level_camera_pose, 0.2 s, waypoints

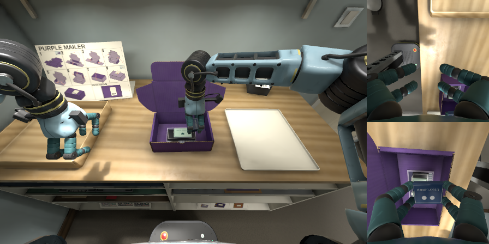R 38 385 330, 1 100 -1, 9 -1 -100, 52, tips 19 -33 130, 19 35 131, -19 35 131, -19 -34 131. L -268 319 198, 0 100 0, 0 0 100, 36, tips 19 26 111, 19 -26 111, -19 -26 111, -19 26 111. Base. Head 0 49. Camera 511, 0 75 66, 100 0 0
R509596332501600499509499400052t500500500i500500500m500500500r500500500 L433580300500600500500500600036t500500500i500500500m500500500r500500500 B500500500 E500500

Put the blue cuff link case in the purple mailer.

R498599338500600500503500400037t500516496i500473493m500474493r500525493 Li500499501m500499500 E500499
